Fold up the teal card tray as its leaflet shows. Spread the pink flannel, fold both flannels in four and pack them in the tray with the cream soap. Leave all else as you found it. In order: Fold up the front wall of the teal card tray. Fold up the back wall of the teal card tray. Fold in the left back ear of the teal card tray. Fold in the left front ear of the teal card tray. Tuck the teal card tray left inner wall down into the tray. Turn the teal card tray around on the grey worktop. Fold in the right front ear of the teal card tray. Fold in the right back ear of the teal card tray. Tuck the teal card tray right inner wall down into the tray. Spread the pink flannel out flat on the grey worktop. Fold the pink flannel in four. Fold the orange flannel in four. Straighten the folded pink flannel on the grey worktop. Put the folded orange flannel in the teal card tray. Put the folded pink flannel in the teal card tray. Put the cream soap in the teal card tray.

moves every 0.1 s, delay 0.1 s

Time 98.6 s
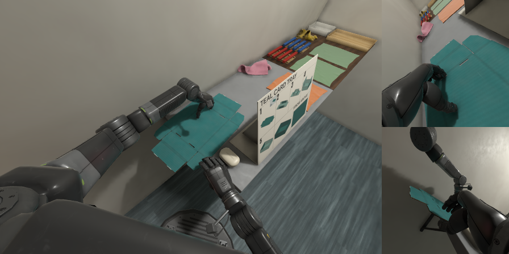C553 R512648309466567566469426559030t515524624i521570625m504570625r488571622l472572609e576627197 L515650387499600499430498429083t515502625i521404625m504404625r488403622l472405607e443598316 E514552

L486502486
L486502486
L486502486
L488502489m500504500
L491502491
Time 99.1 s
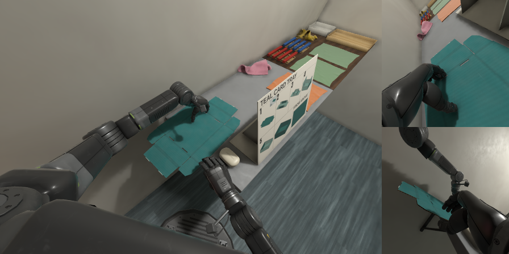C553 R512648309466567566469426559030t515524624i521570625m504570625r488571622l472572609e576627197 L509650380499600499430499429083t515502625i521404625m504404625r488403622l472405607e434601313 E514552

hold
hold
hold
R501501502 L499502500500500500500m500503500
R502503505500499500500
R503505509500498500500 L499502499501500499500
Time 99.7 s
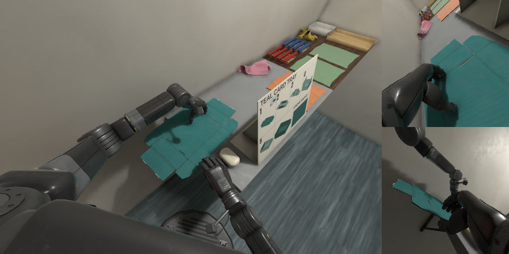C553 R512648309466567566469426559030t515524624i521570625m504570625r488571622l472572609e576627197 L507650378499600499430499429083t515502625i521404625m504405625r488403622l472405607e431602311 E514552

R503506512500497500500 L499502499
R501506512500497500500 L499503500501500499500m500502501
R499505512500497500500
R497504510500497500500
R496502510500497500500 Lm499500500
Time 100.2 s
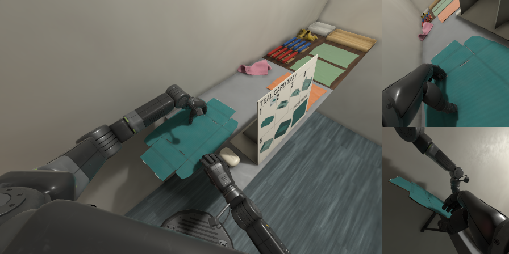C553 R512651314463567565467426558030t515524624i521570625m504570625r488571622l472572609e580628204 L507650378501600501430501429083t515503624i521404625m504406626r488403622l472405607e430603311 E514552

R493501510
R491500510
R490500509 Lm499499500
R491499508 Lt500498500
R494496506
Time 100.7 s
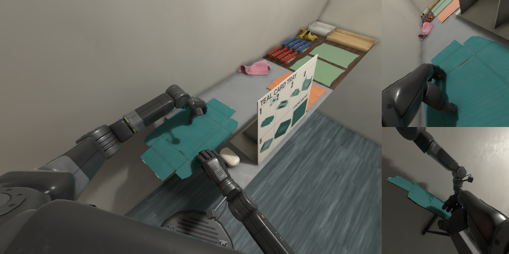C553 R509652319461567564465425557030t515524624i521570625m504570625r488571622l472572609e579629211 L507650378501600501429501429083t515503624i521404625m504406625r488403622l472405607e430603311 E514552

R497492504 Lm500499500
R499488502 Lm500499500
R499487501 Lm500498500
R499486501
R499486502
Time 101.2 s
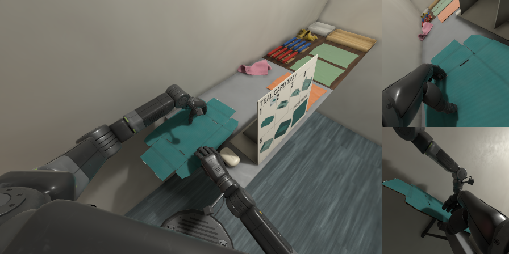C553 R507649320461567564465426557032t515522624i521570625m504570625r488571622l472572609e580629214 L507650378500600501430501429083t515503624i521404625m504405625r488403622l472405607e430603311 E514552

R498485502
R498486503t500503500e508498509 Lm499497500
R497487504t500504500e507498511
R496488505t501505499 Lt500497501i500499500
R495488506t501507499 Lm501500500
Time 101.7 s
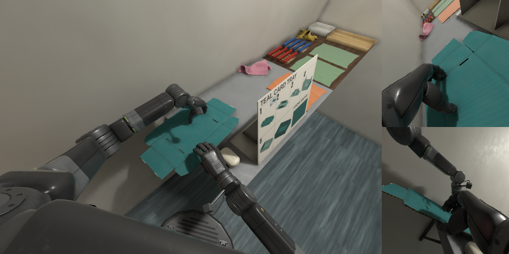C553 R506643321461567564465425557035t515520625i521570625m504570625r488571622l472572609e583629217 L507649379501600501430501429085t514503624i521405625m503403625r488403622l472405607e430603311 E514552

R494489507t500508499 L500508499500500500500m501501500
R494489509 Lt502496501
R493491509t499509499 Lm500501500
R493491510t499510499 L500510499t504495501i500497500
R492492511t499512498 Lt506495501
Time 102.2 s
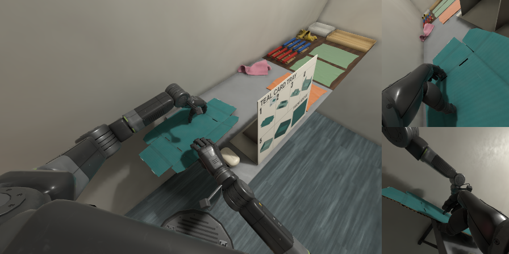C553 R503638324461567564465426557036t516519625i521570625m504570625r488571622l472572609e583629222 L507648379501600502429502429084t511504624i521406625m504403625r488403622l472405607e430603311 E514552

R492493512 Li501497500
R491494512t499513498 Lt509495501i501498500
R491496512t499514498 Lt510494502
R491496512t499514498 Lt512493502
R493497511t499515498 Lt513493502
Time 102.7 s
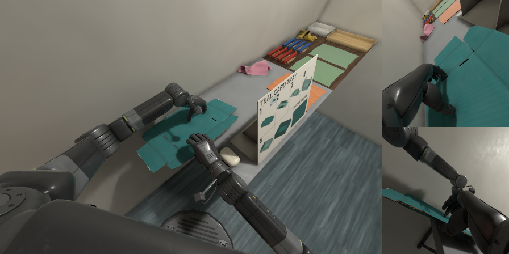C553 R499636328462567563465426557035t515520625i521570625m504570625r488571622l472572609e581629228 L507648379501600502429502429086t509504623i521404626m504404625r488403622l472405607e430602312 E514552

R495498509 Lt515492501
Rt501515497 Lt516491501
Rt501515497 Lt517491501
R499497504t502515497 Lt518490502i500499499
Rt502515497 Lt519490502i500500499
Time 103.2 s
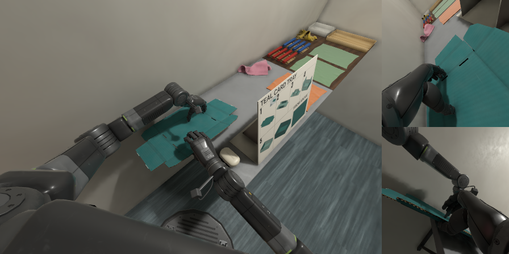C553 R497636330462567563465426557032t513522625i521570625m504570625r488571622l472572609e579630230 L506647380501600502429502430086t509504623i521403626m504404625r488403622l472405607e430602312 E514552

Lt520490502
R501497503t502515497 Lt522489502i500501500
R502496501t503515497 Lt523488502
R504497499t503516496 Lt523487502
R506497497 Lt523487501i499502501
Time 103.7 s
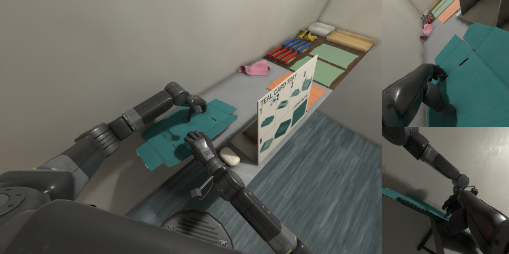C553 R498636330462567563465426557032t514523625i521570625m504570625r488571622l472572609e579630230 L506647380500600502428501430087t510505624i522402624m504404625r488403622l472405607e430602312 E514552

R507497495 Lt523486501
R507497493 Lt523486501i499503501
R507498492 Lt522485501
R507499492t505513497 Li500504501
R506500494 Lt517485500
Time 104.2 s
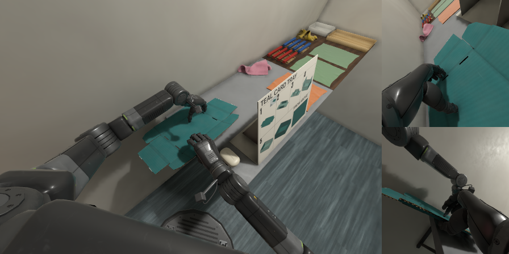C553 R501637327462567564465426557029t513525624i521570625m504570625r488571622l472572609e582629226 L506647379500600501428501430087t518504624i521402625m504404625r488403622l472405607e430601312 E514552

R504500495 Lt514484500i500504501
R502499497t505511498 Lt511484500
Rt505510498 Lt509484501
R500497499t505509498 Lt507484501
Lt506484501i499505501
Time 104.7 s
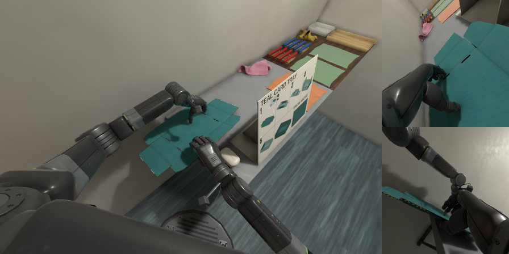C553 R503638325462567564465426557028t515527624i521570625m504570625r488571622l472572609e583629223 L506648379500600500429500430086t523504624i521403625m504404625r488403622l472405607e430602312 E514552

Rt504508498 Lt505484501
Rt504507498 Lt504483501
R501499499 Lt503483501
R502503497t504507498 Lt502483501i501505500
R504507496t503507498 Lt502483502i501506500
